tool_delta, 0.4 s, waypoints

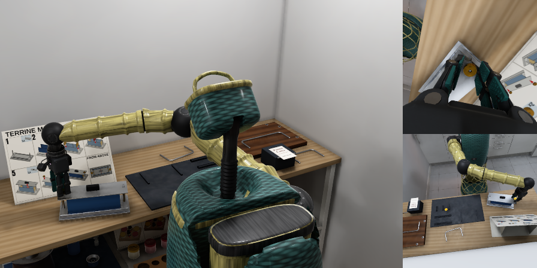R -525 961 1520, 0 100 0, -62 0 78, 36. Base. Camera 1073, 1 43 90, 100 -1 0

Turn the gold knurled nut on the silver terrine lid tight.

R500500500500500405500 B500500500
